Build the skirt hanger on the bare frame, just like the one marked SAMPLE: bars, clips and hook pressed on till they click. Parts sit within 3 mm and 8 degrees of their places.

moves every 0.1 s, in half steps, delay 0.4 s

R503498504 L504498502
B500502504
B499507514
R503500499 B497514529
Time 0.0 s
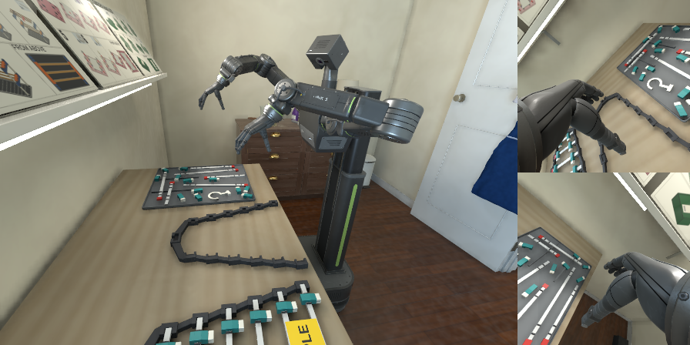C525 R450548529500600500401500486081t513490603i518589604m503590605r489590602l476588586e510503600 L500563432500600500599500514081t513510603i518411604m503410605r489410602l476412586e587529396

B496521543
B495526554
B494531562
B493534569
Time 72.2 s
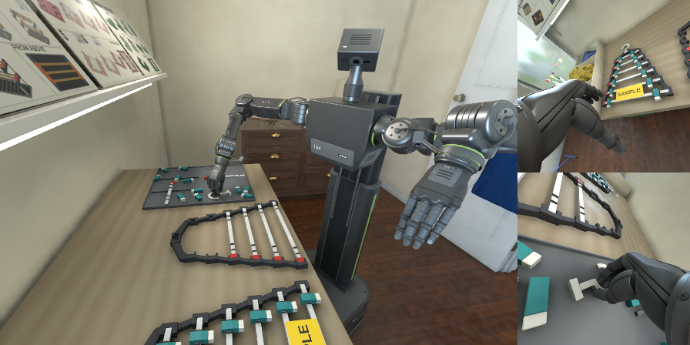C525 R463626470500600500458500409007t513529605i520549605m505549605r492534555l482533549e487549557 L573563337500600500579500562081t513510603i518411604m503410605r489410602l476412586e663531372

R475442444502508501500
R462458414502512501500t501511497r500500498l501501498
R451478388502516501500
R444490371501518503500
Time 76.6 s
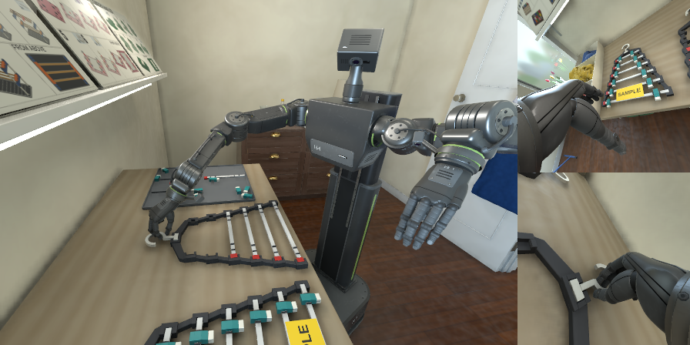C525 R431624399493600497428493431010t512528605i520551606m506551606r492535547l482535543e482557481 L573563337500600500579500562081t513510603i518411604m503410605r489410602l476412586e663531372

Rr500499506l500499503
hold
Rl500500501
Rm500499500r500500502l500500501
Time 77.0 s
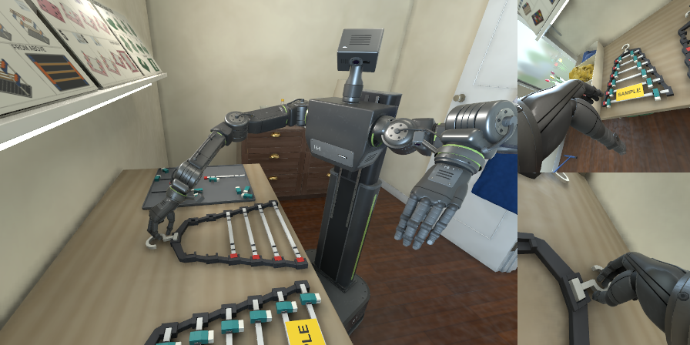C525 R431624399493600497428493431017t512525605i520555606m506554605r492534549l482534544e482557481 L573563337500600500579500562081t513510603i518411604m503410605r489410602l476412586e663531372

hold
Rl500500501
Rl501500501
Rl501500501
R503492504l500500501
R503486504497500501500l500500502
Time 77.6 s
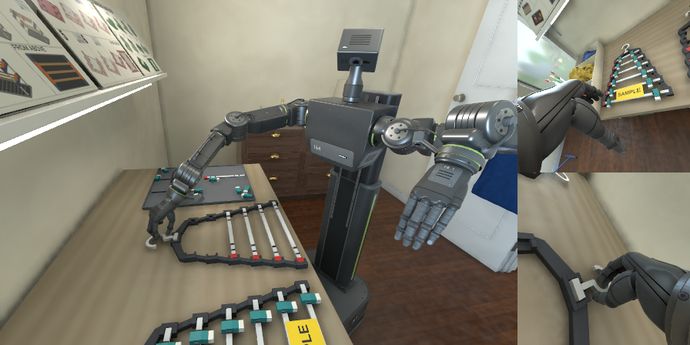C525 R431624399493600497428493431016t512525604i520554606m506553605r492533555l482533548e482557481 L573563337500600500579500562081t513510603i518411604m503410605r489410602l476412586e663531372

R503482504
R504484502495500502500
R513488498495500502500e497486501
R524492493495500502500
R533496488495500502500
R534498486494500503500
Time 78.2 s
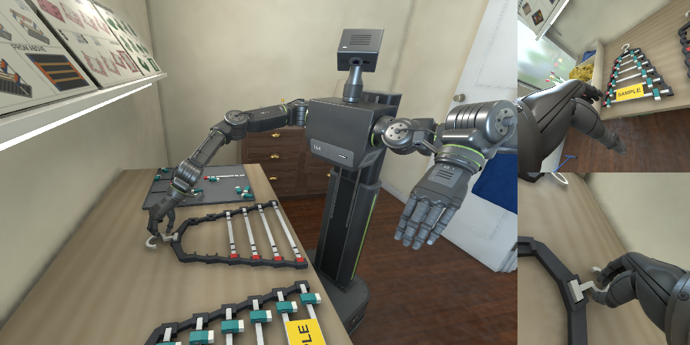C525 R431622399492600496428492431016t512525604i520554606m506553605r492533555l482533550e481556482 L573563337500600500579500562081t513510603i518411604m503410605r489410602l476412586e663531372

R529500488495500502500
R520502492
R513508498497500501500
R506518501
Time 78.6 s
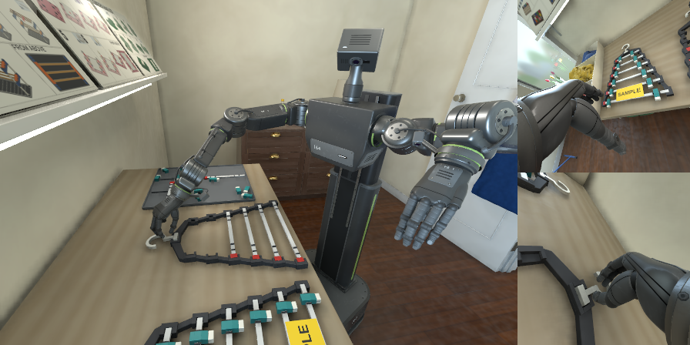C525 R435621397491599493428488431016t512525604i520554606m506553605r492533555l482533550e481553482 L573563337500600500579500562081t513510603i518411604m503410605r489410602l476412586e663531372

R503522504
R501526503t501500500
R499528502
R497528501
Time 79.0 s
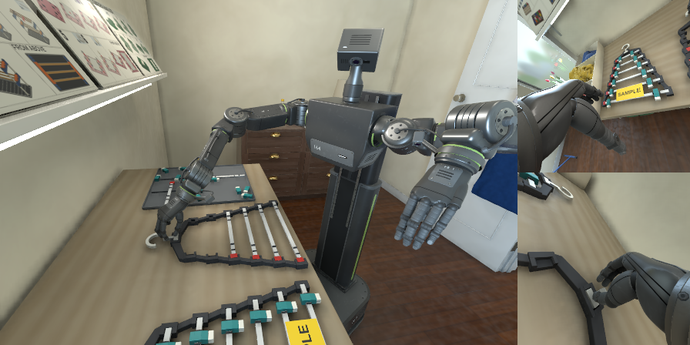C525 R438622395490599490428486432016t512525604i520554606m506553605r492533555l482533550e481553482 L573563337500600500579500562081t513510603i518411604m503410605r489410602l476412586e663531372

Rt502496502
Rt502494503
R495526502t502492503
R495524502t503490504
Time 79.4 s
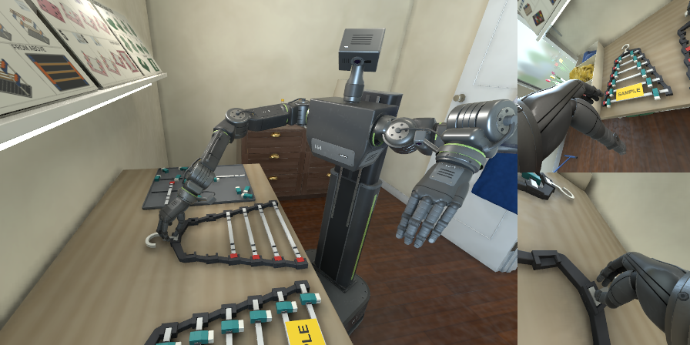C525 R439622395490599490428486432013t511529603i520554606m506553605r492533555l482533550e481555482 L574563337500600500579500562081t513510603i518411604m503410605r489410602l476412586e663531372

R495516502t503489504
R496508500t502488504
R496500500t502487503
R497492501t502486503
R500492504t502487502
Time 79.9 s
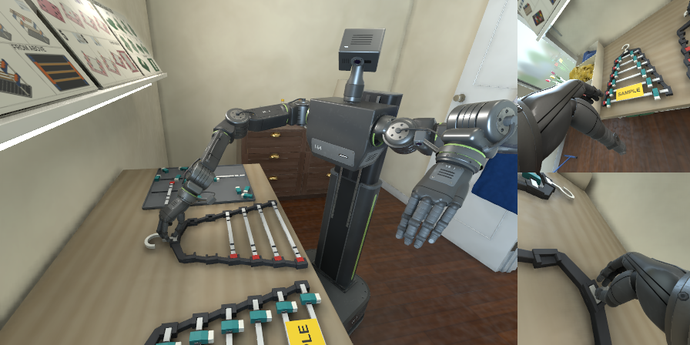C525 R439623395490599490428486432010t512531603i520554606m506553605r492533555l482533550e481555482 L574563337500600500579500562081t513510603i518411604m503410605r489410602l476412586e663531372

Rt501488501
hold
Rt500497500
Rt499506499
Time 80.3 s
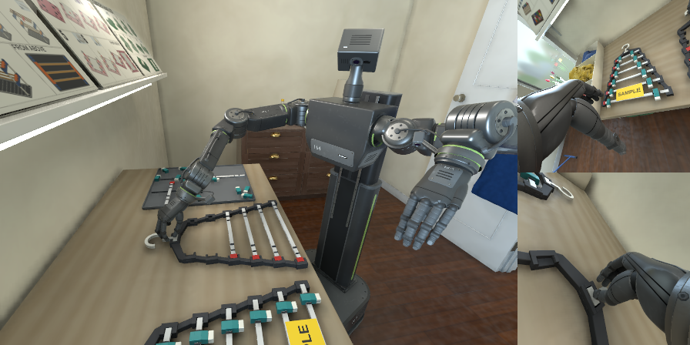C525 R438622395490599490428486432015t513526605i520554606m506553605r492533555l482533550e481554482 L573563336500600500579500562081t513510603i518411604m503410605r489410602l476412586e663531372

Rt498509499
hold
Rt499508498
R499498502t499508498
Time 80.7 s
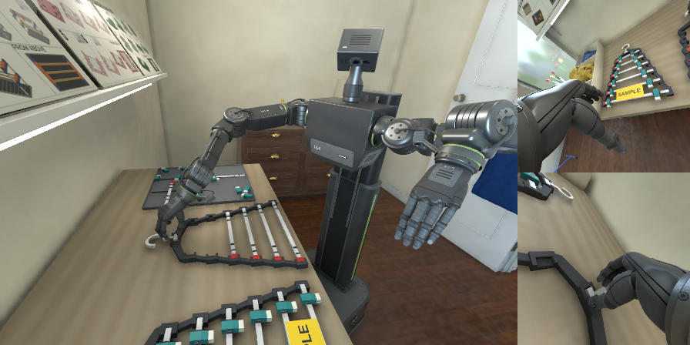C525 R438621395490599490428486432026t514515606i520554606m506553605r492533555l482533550e480553483 L573563337500600500579500562081t513510603i518411604m503410605r489410602l476412586e663531372

Rt499509498
Rt498508498
hold
Rt498506498
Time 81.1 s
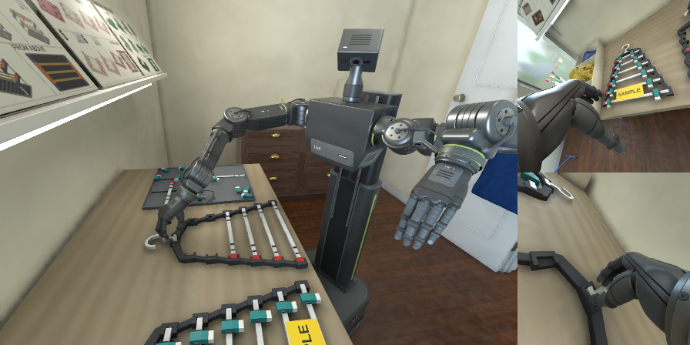C525 R438621395490599490428486432021t514520606i520554606m506553605r492533555l482533550e480553483 L574563337500600500579500562081t513510603i518411604m503410605r489410602l476412586e663531372

Rt499505499
hold
R499492502
R499484502t499504499
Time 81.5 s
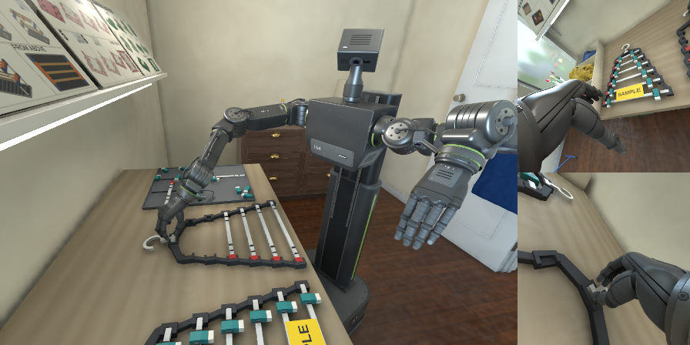C525 R438621395490599490428486432016t513525604i520554606m506553605r492533555l482533550e481553483 L573563337500600500579500562081t513510603i518411604m503410605r489410602l476412586e663531372

R501478503
R501480503t499502500
Rt500497501
R501492503t501496501
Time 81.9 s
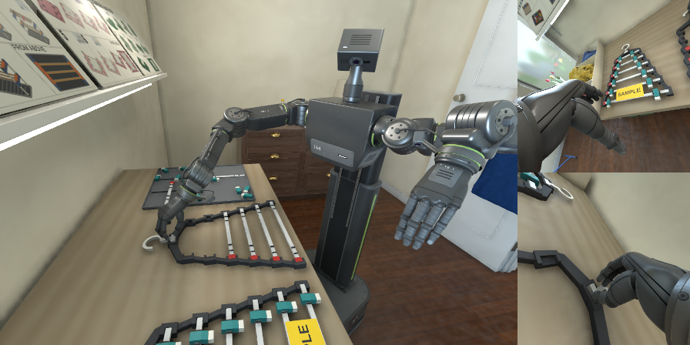C525 R438621395490599490428486432015t513526604i520554606m506553605r492533555l482533550e481553483 L573563337500600500579500562081t513510603i518411604m503410605r489410602l476412586e663531372

hold
hold
hold
hold
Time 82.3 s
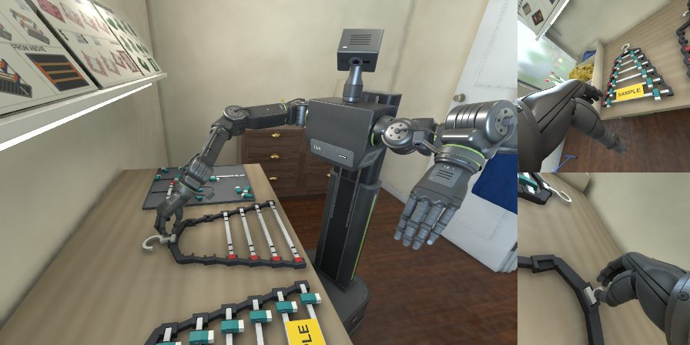C525 R438618395490599490428486432013t512528604i520554606m506553605r492533555l482533550e480552484 L573563337500600500579500562081t513510603i518411604m503410605r489410602l476412586e663531372

Rt500496501i500505501m499498498
Rt500485502i499516502m499488488
Rt500473501i496528500m499483473
Rt500469498i495529497m500488466
Ri495520496m501495470
Rt500488497i496509497m501500484
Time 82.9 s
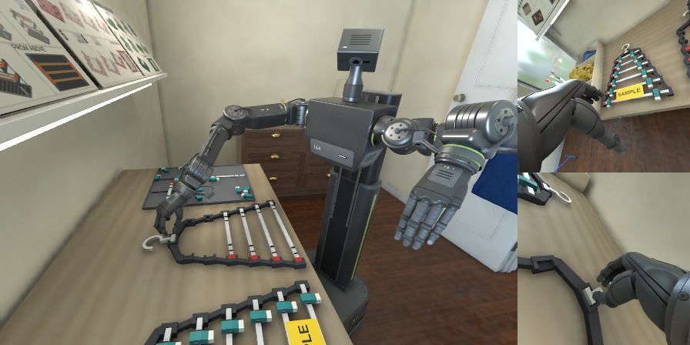C525 R438617395490599490428486432017t513525605i520555606m505553605r492533555l482533550e480552484 L573563337500600500579500562081t513510603i518411604m503410605r489410602l476412586e663531372

Ri498503499m500499493
Rm500500498
Rm500500499
hold
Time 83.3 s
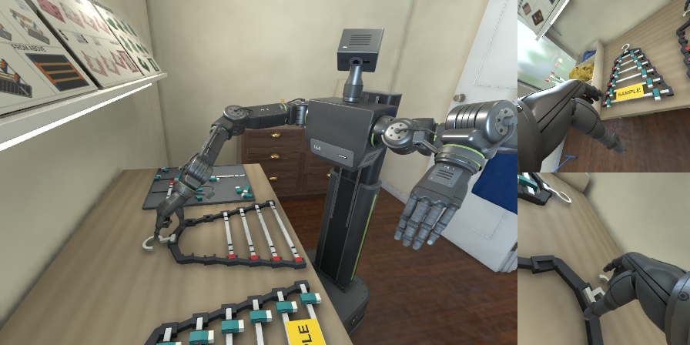C525 R438617395490599490428486432054t513494605i515586605m505537570r492533555l482533550e480552484 L573563337500600500579500562081t513510603i518411604m503410605r489410602l476412586e663531372

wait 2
R499494511500498500500t500503501i500496501e499490506
R496488520501496498500t500511501i500488501
R489484546501492498500t500514502i500487502
R481486574501486498500t500517502i500484502m500500499l500500499
R472490608502478496500t500499500i500498500m500500499l501500500
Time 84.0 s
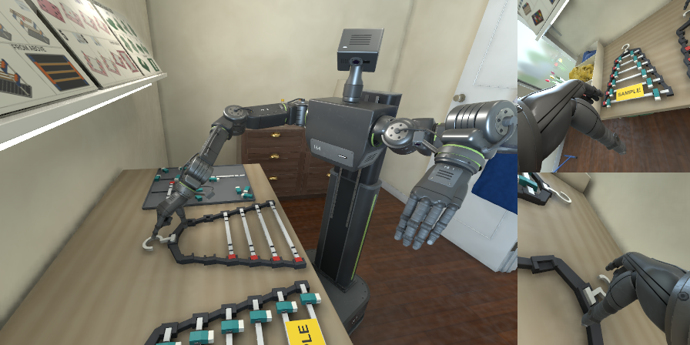C525 R438617395490599490428486432060t513490603i513589604m505537563r492533555l482533550e480552484 L573563337500600500579500562081t513510603i518411604m503410605r489410602l476412586e663531372

R466496633505472496500t500500499i500498499m500499500e475482616 Le497506496
R462498649505470496500m500500501e483482622
R459498655505468496500e493494625
R460498657505468496500t500503500i500495500
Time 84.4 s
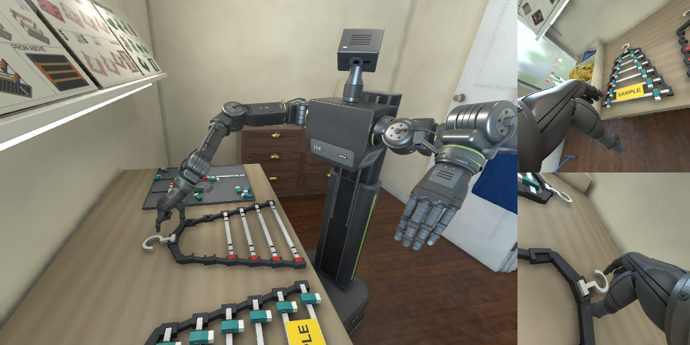C525 R436615401491599490431487428040t513503605i513575606m505537563r492533555l482533550e478549490 L573563336500600500579500562081t513510603i518411604m503410605r489410602l476412586e663531372

R460498657505466496500t500502500i499500500
R458498657505466498500
R458500657505466498500i500503500
R458500657505466498500
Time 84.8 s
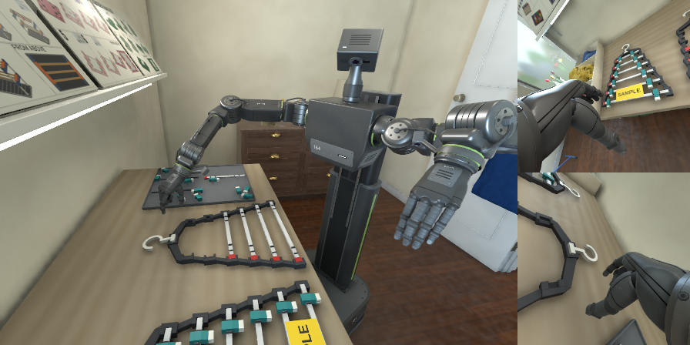C525 R430615426495600492445490417039t513503604i513573605m505537563r492533555l483533550e474546512 L573563337500600500579500562081t513510603i518411604m503410605r489410602l476412586e663531372

R459498655505466498500
R461498656505466498500e515512540
R460498653505468498500e508508520
R464500641505470498500e500506500
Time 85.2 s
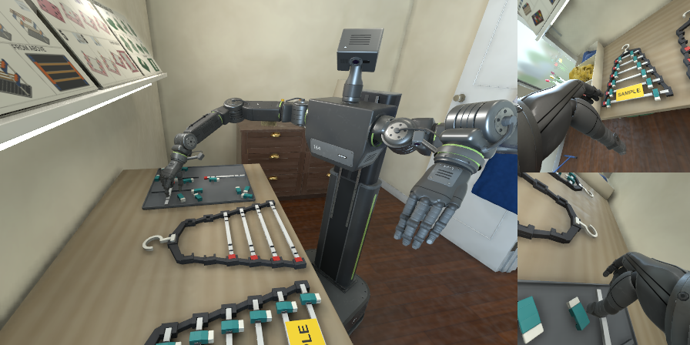C525 R423615453497600494463494407037t513505605i512573605m505537563r492533555l483533550e476551532 L573563337500600500579500562081t513510603i518411604m503410605r489410602l476412586e663531372

R468502625505474498500e495512484
R476512596504478500500
R485522567504486500500
R493522535504492500500
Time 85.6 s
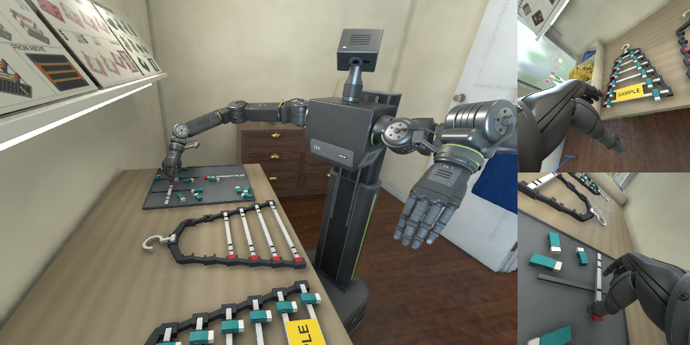C525 R415615481499600497482497402037t513505604i513574605m505537563r492533555l483533550e479554541 L573563337500600500579500562081t513510603i518411604m503410605r489410602l476412586e663531372

R498518517
hold
hold
hold
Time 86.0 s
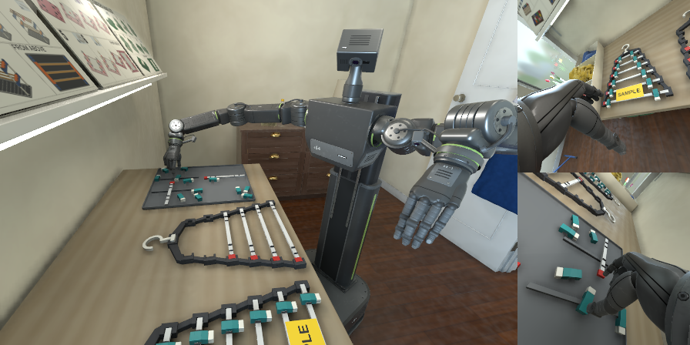C525 R410617499500600498496498400037t513505604i513574605m505537563r492533555l483533550e479557538 L573563337500600500579500562081t513510603i518411604m503410605r489410602l476412586e663532372

hold
hold
R503498499
R504498497
hold
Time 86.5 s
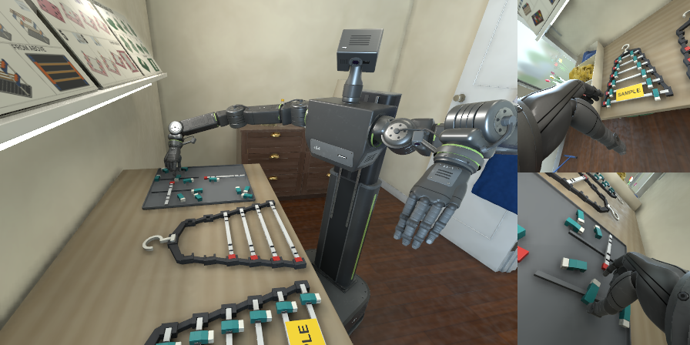C525 R410619501500600500497500400037t513505604i513574605m505537563r492533555l483533550e478558536 L573563337500600500579500562081t513510603i518411604m503410605r489410602l476412586e663532372

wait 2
R502504501
R504510502
R504522502
R501528503
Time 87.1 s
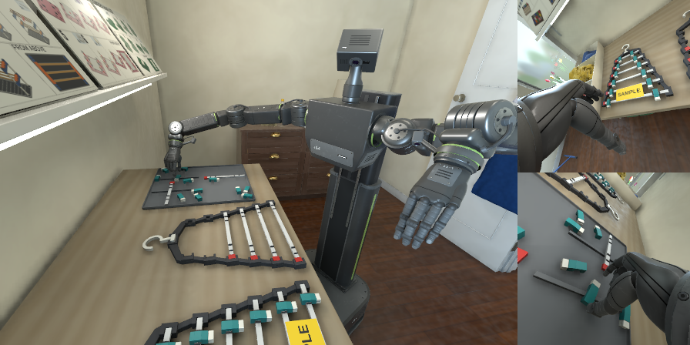C525 R410619501500600500497500400037t513505604i513574605m505537563r492533555l483533550e478558537 L573563337500600500579500562081t513510603i518411604m503410605r489410602l476412586e663532372

R502526501
R502516501t500503500i500496500
R502508501t500505500i500494500
Ri500494500
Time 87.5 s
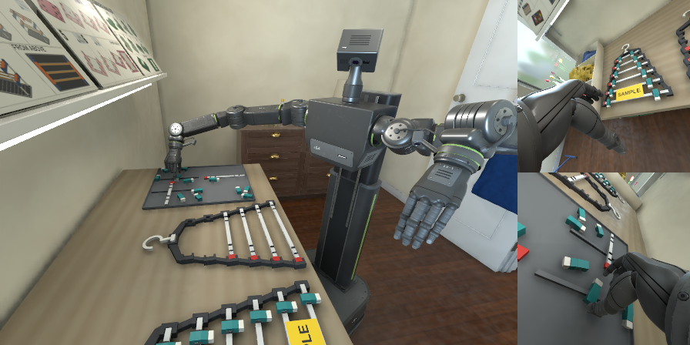C525 R410622501500600500497500400037t513505604i513574605m505537563r492533555l483533550e478559536 L573563337500600500579500562081t513510603i518411604m503410605r489410602l476412586e663532372

Rt500504500i500494500
Rt500504500i500495500
Rt500504500i499500500
Rt500504500i500495500m500500499
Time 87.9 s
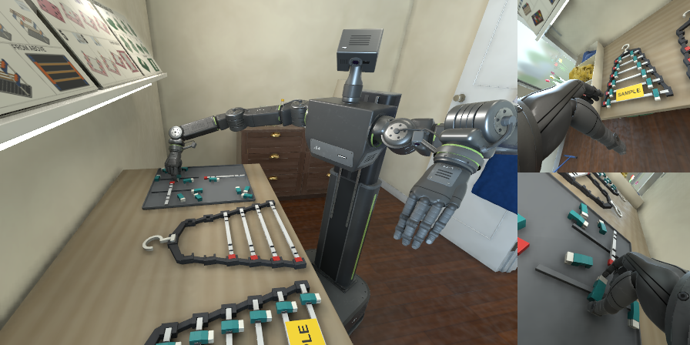C525 R410625501500600500497500400032t513508605i513569605m505537563r492533555l483533550e478562534 L573563337500600500579500562081t513510603i518411604m503410605r489410602l476412586e663532372

Rt501510499i501489499m500500497r500501498l500500498
Rt501514498i502483498r500500497
R504494502i502485498m500500497l500500498
R504484500t501516498i502483497m500500497r500500498l500500498
R511462497499496502500r500500498
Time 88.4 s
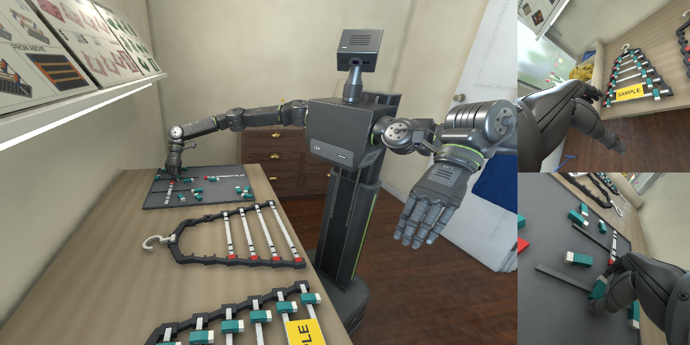C525 R410625501500600500497500400029t513511605i512568605m505537563r492533555l483533550e478562534 L573563337500600500579500562081t513510603i518411604m503410605r489410602l476412586e663532372

R519446490499490502500i501484497m500500497r500500498l500500498
R542442477500478500500r500500498
R566454460499466497500
R592472442499454497500m500500498r500500498l500501498e510476532
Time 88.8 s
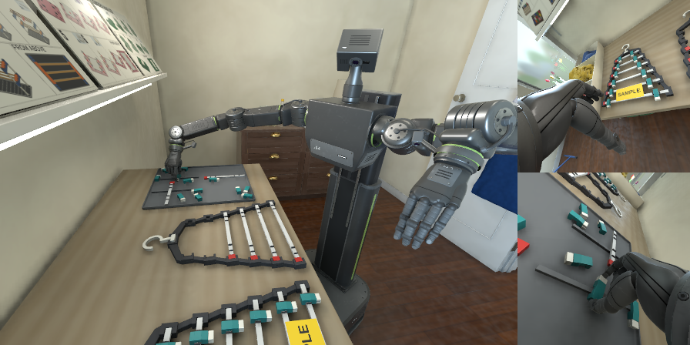C525 R410624501500600500497500400027t513511604i513566605m505537559r492533552l482533548e478561535 L573563337500600500579500562081t513510603i518411604m503410605r489410602l476412586e663532372

R612486430499444497500
R625494421501436498500
R631498420500432500500m500500498r500501499l500501498
R633498416498430499500
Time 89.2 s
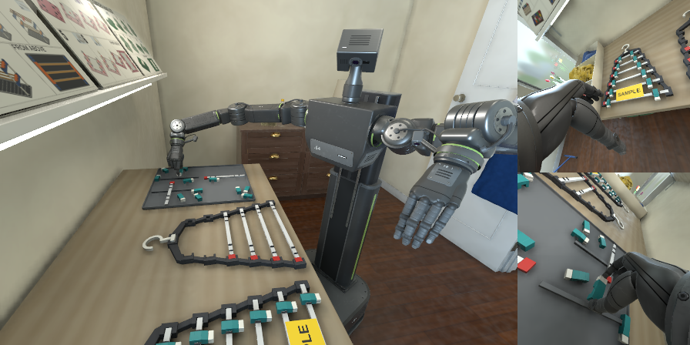C525 R416615498500600500509500400027t513511605i513565605m505537556r492533550l482533546e480556542 L573563337500600500579500562081t513510603i518411604m503410605r489410602l476412586e663532372

R633498416499430497500e488496476
R633500416500432496500 Le498502499
R632498418501432498500m500501499r499501499
R633498416501432498500
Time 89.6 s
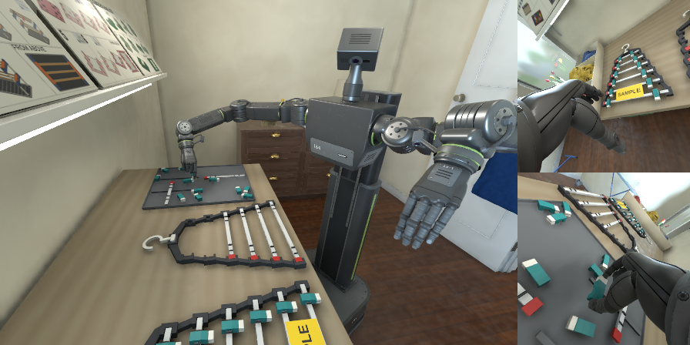C525 R436614484500600501544501410027t513511605i513565605m505537554r492534549l482534544e481554546 L573563337500600500579500562081t513510603i518411604m503410605r489410602l476412586e663531372

R634500417501430498500e478502427
R634500417499430497500e474484407
R632500418499432497500e477470390
R629498419501432498500e481466377
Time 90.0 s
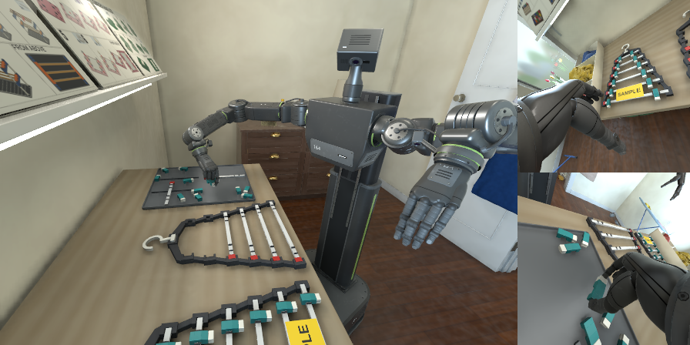C525 R459614469500600501576501435028t513511605i513565605m505537553r492535548l482535543e479553541 L573563337500600500579500562081t513510603i518411604m503410605r489410602l476412586e663531372

R628498421501434498500e493470367
R616502430500440500500e501476374
R599508441500450500500e509490385
R572520459500464500500e511504415
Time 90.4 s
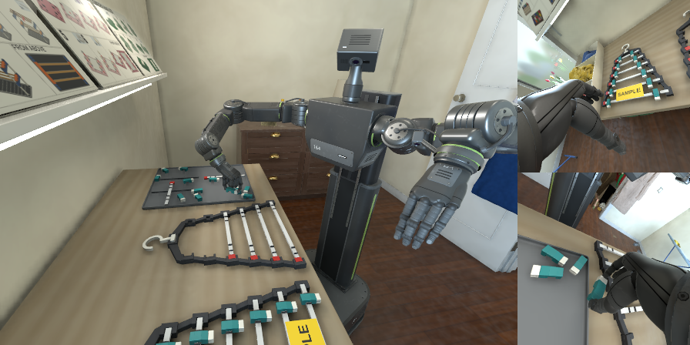C525 R482614454499600502596501473028t513511605i513565605m505538552r491535547l482535543e475551527 L573563337500600500579500562081t513510603i518411604m503410605r489410602l476412586e663531372

R545530474499476497500e510516442
R522528489
R509520496498496499500
hold
